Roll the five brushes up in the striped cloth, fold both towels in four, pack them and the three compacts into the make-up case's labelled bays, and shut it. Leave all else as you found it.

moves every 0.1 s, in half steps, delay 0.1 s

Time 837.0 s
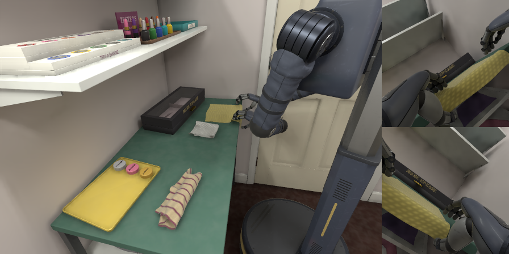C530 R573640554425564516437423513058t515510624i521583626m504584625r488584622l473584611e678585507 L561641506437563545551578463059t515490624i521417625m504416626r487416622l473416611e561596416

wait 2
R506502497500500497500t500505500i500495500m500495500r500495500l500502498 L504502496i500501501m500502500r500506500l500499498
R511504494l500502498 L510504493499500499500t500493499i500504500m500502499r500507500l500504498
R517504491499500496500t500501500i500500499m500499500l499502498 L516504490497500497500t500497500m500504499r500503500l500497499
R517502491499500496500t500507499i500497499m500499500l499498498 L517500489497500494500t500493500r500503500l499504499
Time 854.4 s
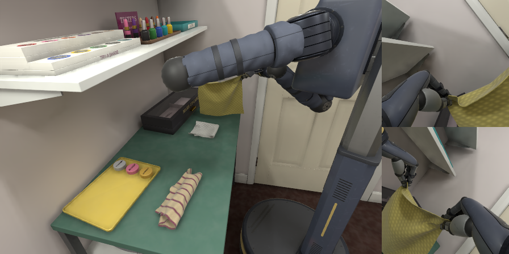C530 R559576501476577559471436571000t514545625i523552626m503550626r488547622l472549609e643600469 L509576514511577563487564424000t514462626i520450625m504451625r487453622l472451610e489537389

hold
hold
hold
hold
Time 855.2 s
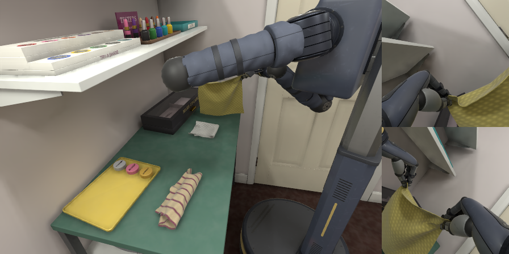C530 R559576501476577559471436571000t514545625i523552626m503550626r488547622l472549609e643600469 L509576514511577563487564424000t514462626i520450625m504451625r487453622l472451610e489537389

hold
hold
hold
hold
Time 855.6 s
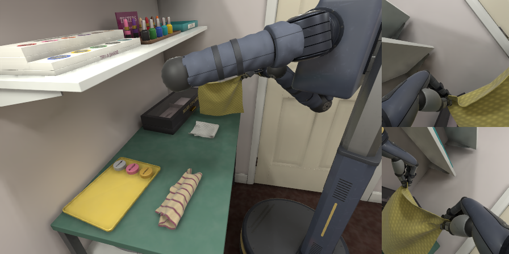C530 R559576501476577559471436571000t514545625i523552626m503550626r488547622l472549609e643600469 L509576514511577563487564424000t514462626i520450625m504451625r487453622l472451610e489537389

hold
hold
hold
hold
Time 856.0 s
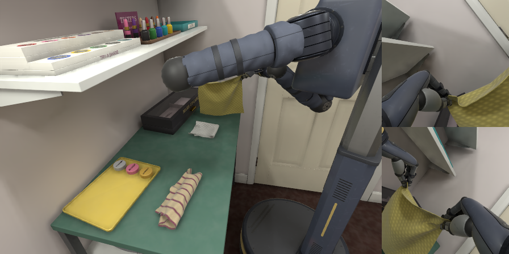C530 R559576501476577559471436571000t514545625i523552626m503550626r488547622l472549609e643600469 L509576514511577563487564424000t514462626i520450625m504451625r487453622l472451610e489537389

R501512496 L501512496
R501526490 L501524493
R501536490 L501534490
R503540494 L501540493
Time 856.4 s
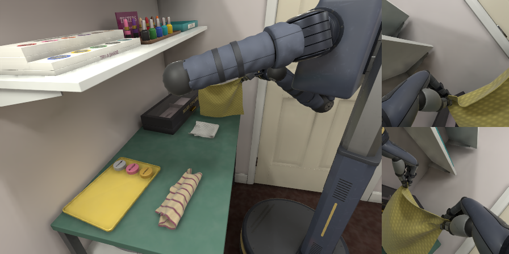C530 R559580500476577559471436571000t514545625i523552626m503550626r488547622l472549609e646601468 L509580513511577563487564424000t514462626i520450625m504451625r487453622l472451610e490541388

R504538504 L504540504
R506534514 L506534517
R509530528 L509528528
R510526538e526498531 L510526538
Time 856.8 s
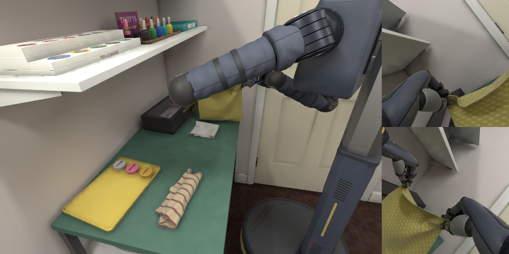C530 R560587501476577559471436571000t514545625i523552626m503550626r488547622l472549609e650601469 L510587515511577563487564424000t514462626i520450625m504451625r487453622l472451610e492548389

R512522542e524496535 L513524541
R512520542 L512520540
R512520540 L510522538
R510522535 L510524535
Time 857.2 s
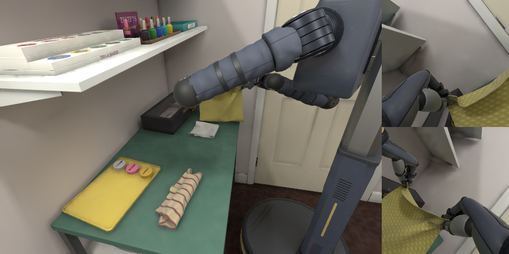C530 R563593511476577559471436571000t514545625i523552626m503550626r488547622l472549609e657600477 L513593524511577563487564424000t514462626i520450625m504451625r487453622l472451610e496554399

R510526532 L510526535
R511530534 L509526534
R510532532 L510532532
R509532531 L509532531
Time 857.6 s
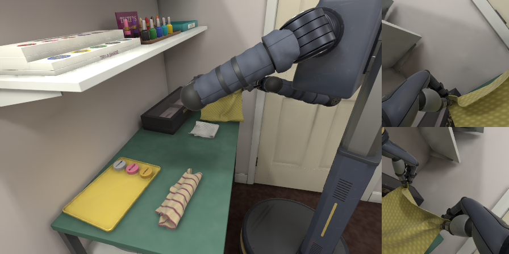C530 R565599518476577559471436571000t514545625i523552626m503550626r488547622l472549609e662599481 L515599532511577563487564424000t514462626i520450625m504451625r487453622l472451610e501561406

R507534530 L509534531
R507534530 L507534530
R509534528e516494521 L507534527
R509534525 L507534527
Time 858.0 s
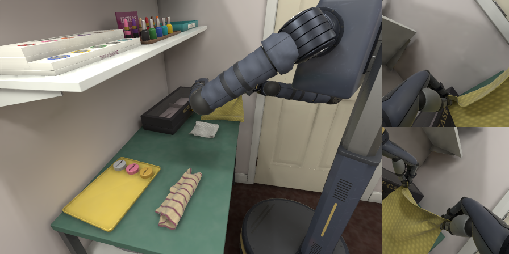C530 R566605524476577559471436571000t514545625i523552626m503550626r488547622l472549609e665598483 L516605537511577563487564424000t514462626i520450625m504451625r487453622l472451610e506567411

R507532524 L507532524
R506528520 L507528518
R504522513 L504522513
R503516508 L503516508
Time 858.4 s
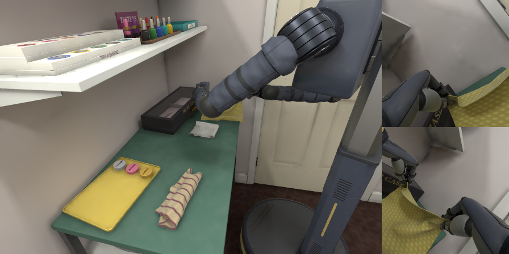C530 R567612529476577559471436571000t514546625i523552626m503550626r488547622l472549609e667597486 L518612542511577563487564424000t514462626i520450625m504451625r487453622l472451610e514573417

L500508506
hold
R500500500
hold
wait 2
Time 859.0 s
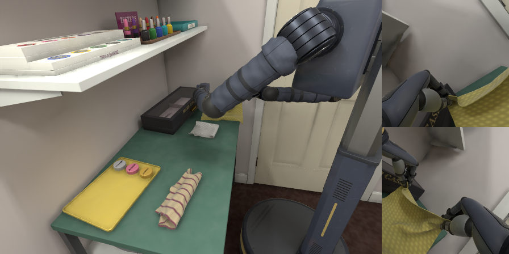C530 R568613530476577559471436571000t514546625i523552626m503550626r488547622l472549609e668596487 L518613543511577563487564424000t514462626i520450625m504451625r487453622l472451610e517574418

hold
R496502493 L497502492
R493506484 L493506482
R489510477 L487510473499500501500
R489514472499500499500 L487514468497500500500
R487514470 L486516466
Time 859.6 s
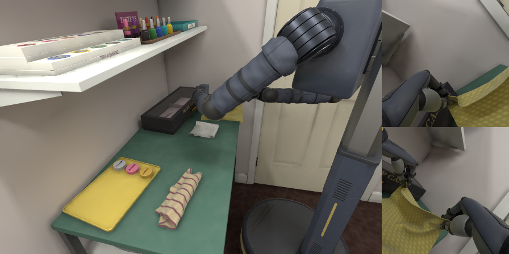C530 R566615526476577559471436571000t514546625i523552626m503550626r488547622l472549609e666598484 L516615539511577563486564424000t514462626i520450625m504451625r487453622l472451610e515575414

R489516472497500500500 L487516468497500500500e491502472
R489518472496500499500 L489518469e490500473
R490520470 L487520470496500501500e493502476
R490522470496500499500 L489524469e497504477
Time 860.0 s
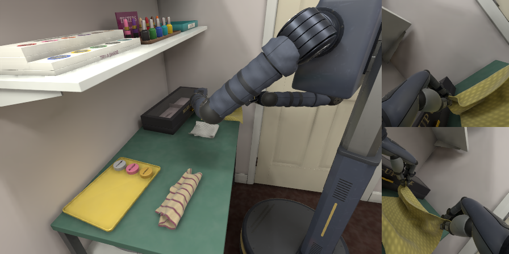C530 R564618521476578558470438572000t514546625i523552626m503550626r488547622l472549609e664598481 L514618533511578562487562423000t514462626i520450625m504451625r487453622l472451610e514576409

R491524472496500499500 L489522469497500500500e498504479
R493526476496500499500 L490526470494500500500e500506480
R494526477496500499500 L490526473e501506482
R494524480496500499500 L491522477496500501500e500504486
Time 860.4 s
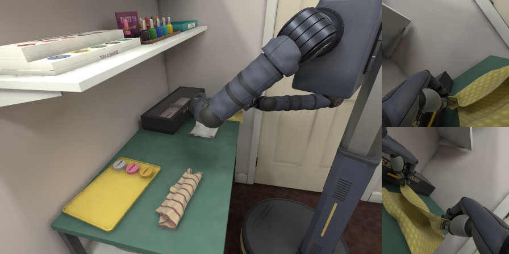C530 R562623515477580556470440574000t514546625i523552626m503550626r488547622l472549609e662599477 L511623526510580559486560421000t514462626i520450625m504451625r487453622l472451610e513577405

R496520482496500499500 L491522480496500501500e501504487
R497516486 L494518486
R497512492499500499500 L496512490497500500500
R499506496 L500504494
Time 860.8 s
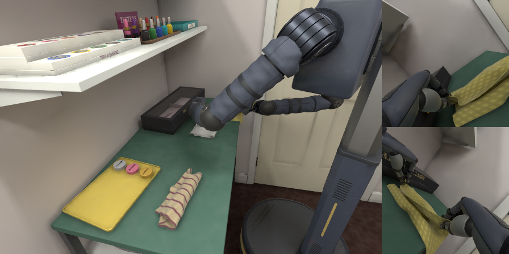C530 R561628511478582554469442575000t514546625i523552626m503550626r488547622l472549609e660600475 L509628522510582557486558420000t514462626i520450625m504451625r487453622l472451610e514578402

hold
hold
hold
R500510497499500499500 L499510499
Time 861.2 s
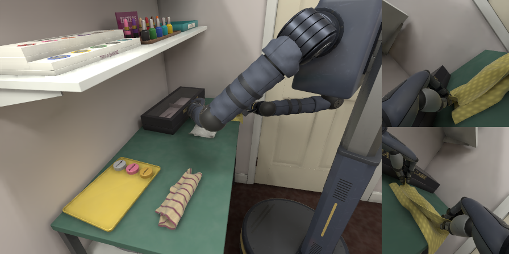C530 R561629510478582553469442576000t514546625i523552626m503550626r488547622l472549609e660600474 L509629521510582556486557419000t514462626i520450625m504451625r487453622l472451610e514578402

R499518493 L497518494499500501500
R499522490497500500500 L497524492
R499520490e496500501 L494520492497500500500
R500512494 L497512494
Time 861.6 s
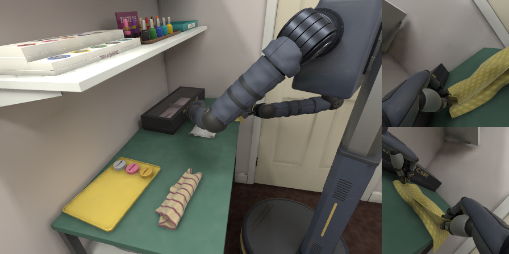C530 R560633508478583552469444576000t514546625i523552626m503550626r488547622l472549609e659600474 L508633519510583555486556418000t514462626i520450625m504451625r487453622l472451610e516580402

R500504500
R500502500499500499500 L500502500
R500500500
L501500499
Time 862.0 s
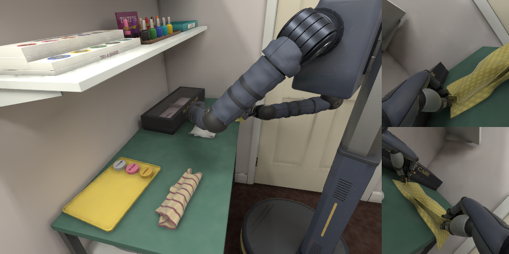C530 R560633508479583552468444577000t514546625i523552626m503550626r488547622l472549609e659600474 L508634519510583555486556418000t514462626i520450625m504451625r487453622l472451610e516580402

hold
hold
hold
R497496506t503523490i496484493m502493496r500502500l500502500 L497502503t503471488i500514494m500505497r500499500l500499500
R494492511t502508496i497495497m501501498r499507500l499506500 L497502506t502485494i501503498m500497499r500493500l500495500
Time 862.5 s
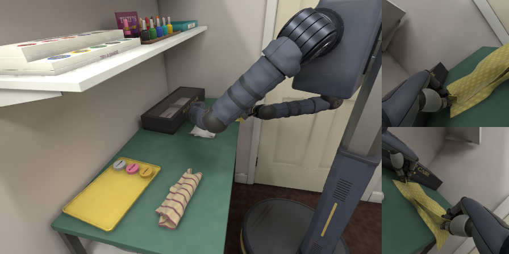C530 R560633509479583552468444577000t514546625i523552626m503550626r488547622l472549609e659600474 L508633519510583555486556418000t514462626i520450625m504451625r487453622l472451610e516580402

R494492511t501490499i498510500m501510499r500514500l499517501 Lt501502498i502490501m500489500r500486500l499488500
R497494506t501484500i498512500m501510499l500513500 L500496506t502508499i503487501m500486501r500488500l500487500
R499496504t502481500i498512499m501513500r501507499 Lt501511499i501484500m500487500r501493499l500487500
R497496503t500488500i499507499m500508500r500506500l501505499 L500496503i500492499m500493500r500494500l500493500
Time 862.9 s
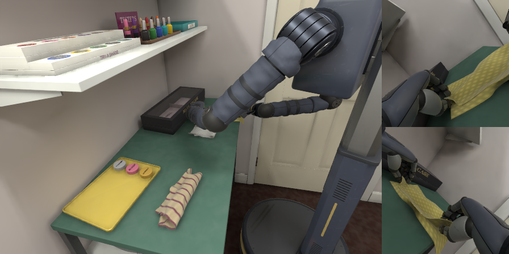C530 R559632510479583551468444577009t515536624i521561626m504559625r488560622l472563610e658600475 L508633520510583555486556418011t515465624i521440626m504439625r487440622l472439610e516580403

R497496503t500496500i500502499m500504500 L501496501t500504500i500498499m500498500r500495500l500496500
Lt500501500
R500498492i500499500r500502500 L499498493i500502500
R501498482 L497498483i500501500
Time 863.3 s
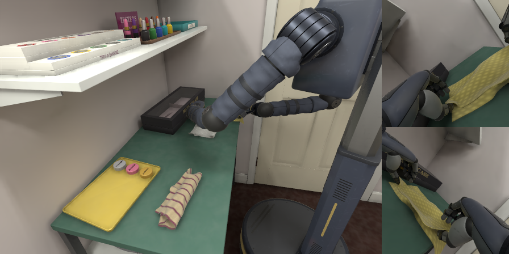C530 R559631511479583552468444577021t515529624i521565625m504565625r488564622l472567609e658600475 L508633521510583555486556418021t515471624i521435625m504435625r487435622l472434610e516579403

R501498476 L496498479
R501500476 L496496479
R500500477 L496496479
R500498477 L497496480
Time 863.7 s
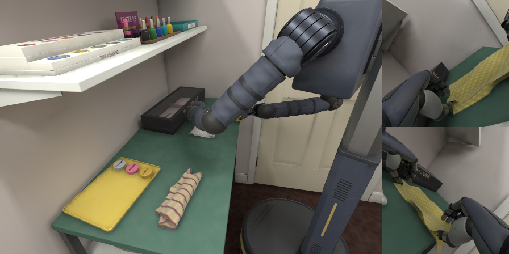C530 R559631506479583552468444577021t515529624i521565625m504565625r488565622l472567609e658600473 L507632516509583555486556418021t515471624i521436625m504435625r487435622l472434610e515579399

R500488480 L497488483
R501478482 L499476484
R501474484 L496470484
R500476486 L497472486e477478480
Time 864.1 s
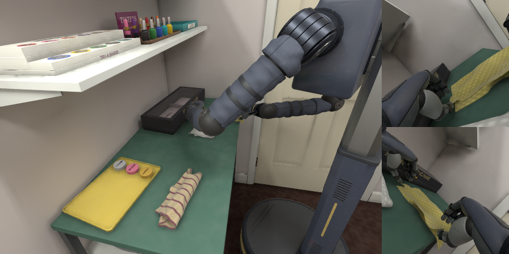C530 R559628502479583552468444577021t515529624i521565625m504565625r488565622l472567609e658600470 L507629513510583555486556418021t515471624i521436625m504435625r487435622l472434610e512578394

R500484492 L499484493e484484490
hold
hold
hold
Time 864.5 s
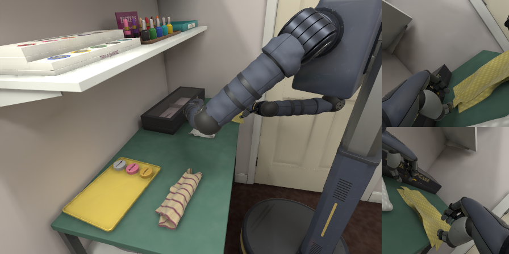C530 R559625500479583552468444577021t515529624i521565625m504565625r488565622l472567609e658600469 L506626511510583555486556418021t515471624i521436625m504435625r487435622l472434610e509575392

R510496499501494501500t500495500i500505500m500505500r500505500l500506500 L500488489503498500500
R520490497506486503500t500487500i500514500m500513500r500514500l500514500 L498474476503494500500
R530488498507480504500t500486500i500514500m500514500r500514500l500514500 L496462465503492500500
R533486501507474504500l501509500 L496456459504492499500
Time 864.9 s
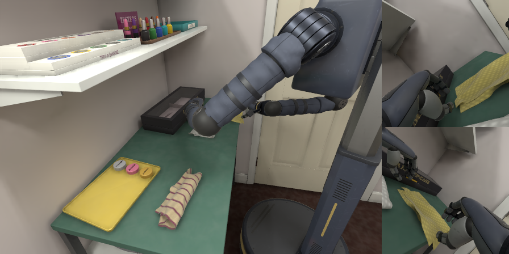C530 R562624500473581552463441572042t515519624i521576625m504575625r488576622l472578609e665599473 L506621507508582557489557419021t515471624i521436625m504435625r487435622l472434610e507572386

R531492506507470504500e565478559 L496462456504492499500
R525498508507470504500l500501500e558474563 L496470459506492500500
R520502514506472506500 L496476462506492500500
R518506515506470506500 L496478465504492499500
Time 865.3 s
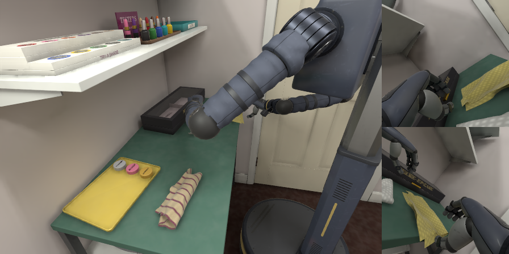C530 R567623502460577549450437560050t515514624i521579625m504580625r488580622l472582609e678594485 L504614498504580560494560420021t515471624i521436625m504435625r487435622l472434610e506568374

R518508518506470506500 L496482465504492499500
R518510521504470507500 L494484466506494500500
R517514523504470507500 L494486466504494501500
R516516521503470506500 L496486465503494500500
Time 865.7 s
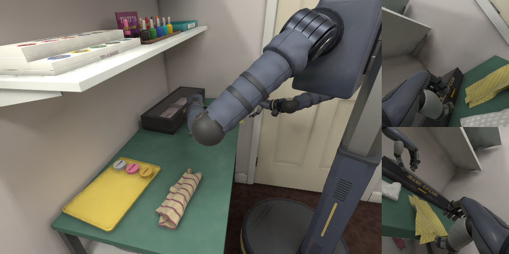C530 R571625505446573541442432545050t515514624i521579625m504580625r488580622l472582609e687586497 L503610491501578563498563422021t515471624i521436625m504435625r487435622l472434610e508568366

R513518521503470506500 L494488463503492500500
R510518521504470507500 L496490462503492500500
R509524520504472507500 L496490456503492500500
R504528518504472507500 L496490453500492500500
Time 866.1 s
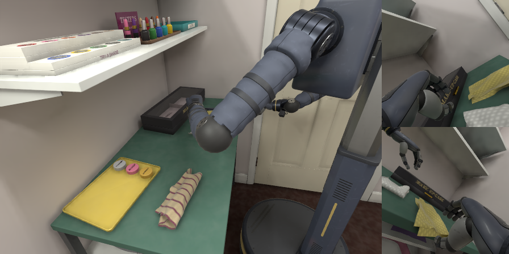C530 R573629509435570530437428529050t515514624i521579625m504580625r488580622l472582609e690579507 L502608482497577564503564423021t515471624i521436625m504435625r487435622l472434610e511567357

R496536516503474508500 L496494453500494500500
R490540516503478508500 L496494456500494500500
R489534511501484507500 L498498465
R492524509500488506500 L496498476500496500500
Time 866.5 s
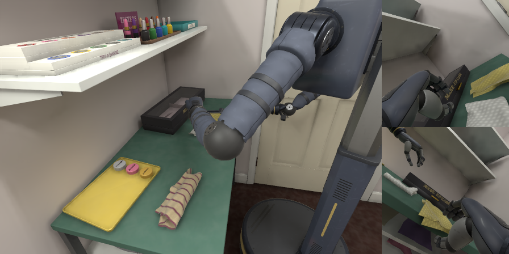C530 R571636512427565521437424517050t515514624i521579625m504580625r488580622l472582609e685578512 L501606473495577564506564423021t515471624i521436625m504435625r487435622l472434610e515565348

R496514504 L499500487
R499504501500498500500
hold
hold
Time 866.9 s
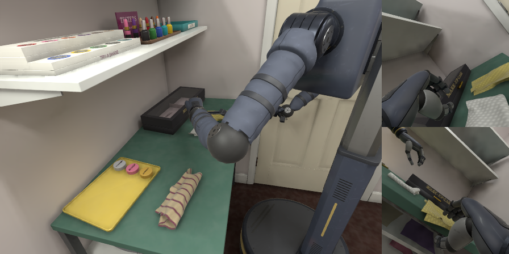C530 R570638513425564518438423515050t515514624i521579625m504580625r488580622l472582609e683578514 L501606471494577564507564424021t515471624i521436625m504435625r487435622l472434610e517565347

R487500504t500505500i500496500m500496500r500496500l500496500
R475498506r500495500l500495500
R468498507t500505500i500495500m500496500r500495500l500495500
R469496506t500504500i500496500m500496500r500495500l500495500
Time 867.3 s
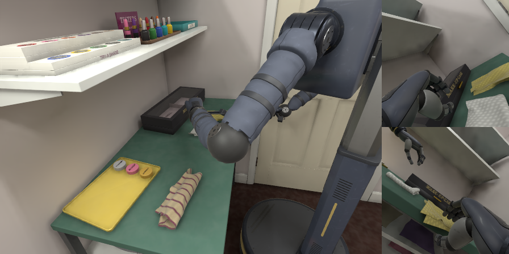C530 R567638513426564518438423515043t515518624i521576625m504576625r488576622l472578609e682579514 L501606472494577564507564423021t515471624i521436625m504435625r487435622l472434610e517565347

R482486504t500504500i500496500m500496500r500495500l500495500
R494478500499500499500i500496500m500496500r500495500l500495500
R501474499t500504500i500496500m500496500r500495500l500495500
R500478500500500497500t500504500i500496500m500496500r500495500l500495500
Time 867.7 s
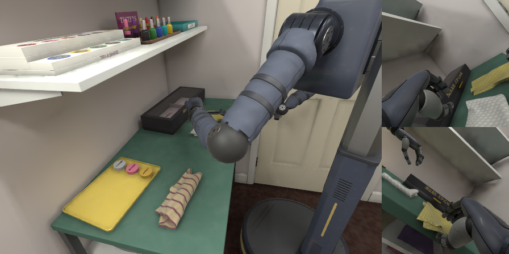C530 R563635514426565518437424516034t515522624i521571625m504572625r488570622l472572609e680580514 L501606472494577564507564423021t515471624i521436625m504435625r487435622l472434610e517565347

R493488501500500497500t500504500i500496500m500496500r500495500l500495500
R487498501t500504500i500496500m500496500r500495500l500495500
R484504504t499504500i500496500m500496500r500495500l501495500
R484504504500500497500t499504500i500496500m500496500r500495500l501495500
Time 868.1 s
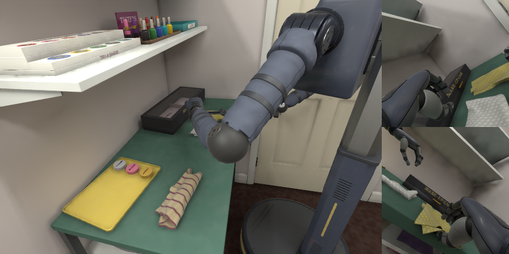C530 R562632514427566518436425516026t515526624i521566625m504567625r488564622l472566609e681579514 L501606472494577564507564423021t515471624i521436625m504435625r487435622l472434610e517565347

R479506507t500505500i500496500m500496500r500495500l500495500
R477510509t500506500i500496501m500496501r500495500l500495500
R479512510i500496500m500496500r500495500l500495500
R480514509t501508500i500495500m500495500r500495500l500495500
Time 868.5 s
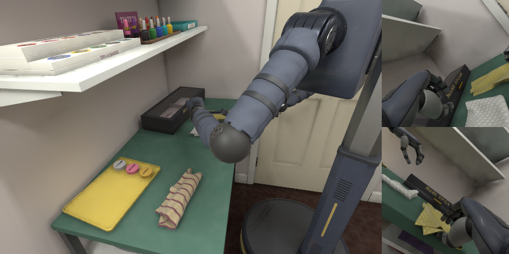C530 R562632514429568518434426516020t514526625i521561626m504561625r488557622l472559609e680580513 L502606471494577564507564424021t515471624i521436625m504435625r487435622l472434610e517565347

R480516509t501508500i500494500m500495500r500495500l500495500
R482516510t502508500i500495500m500495500r500495500l500495500
Rt502509500i500494500m500495500r500495500l500495500
Rt502509500i500494500m500495500r500494500l500495500
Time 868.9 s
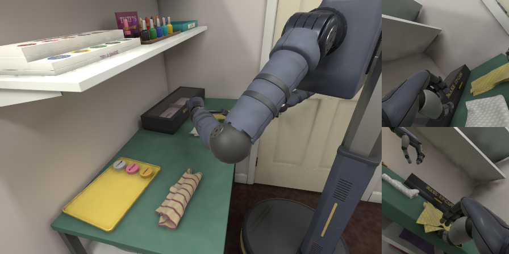C530 R562633513429568518434427516011t513530625i521555626m504556625r488552622l472554609e680580513 L502606471494577564507564424021t515471624i521436625m504435625r487435622l472434610e517565347

R477512511t502510499i500494499m500495500
Rt502511499i500494499m500495500
R476512513t502512499m500495500
Rt502512499m500496500
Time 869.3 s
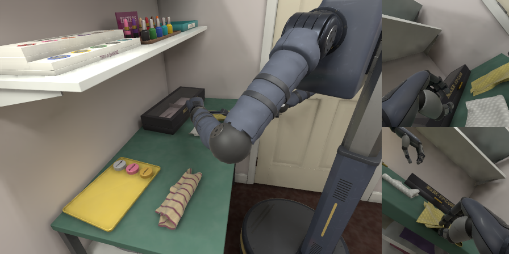C530 R563633513429568518434427516002t513532626i521549625m504550626r488547622l472550609e681580513 L502606471494577564507564424021t515471624i521436625m504435625r487435622l472434610e517565347

Rt502514498
Rt502515496i500498499m500498498
R476512513t503520494i500495498m500497498
R489508509t502515495i500499499m500500498r500504500l500503500
R500504506t502506497i500507501m500507500r500506499l499508500
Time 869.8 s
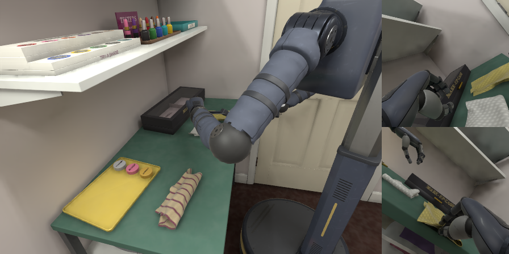C530 R563633513429568518434427516000t513533627i521548625m504549626r488547622l472549609e681580513 L502606471494577564507564424021t515471624i521436625m504435625r487435622l472434610e517565347

R500498506t501498498i500511500m500511500r500511500l499514501
R497494503i500513501m500512500r500508499l500511500
R497490500t500497499i500508500m500508500r500509500
Rm500503500r500506500l501503499
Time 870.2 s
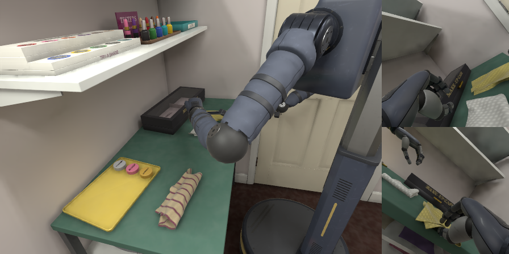C530 R563633514428567518435426516010t515533625i521558625m504558625r488556621l471561610e681579514 L500606472494577564507564423021t515471624i521436625m504435625r487435622l472434610e516565347

R500496500l501501500
Rt500501500
hold
Rt500501500
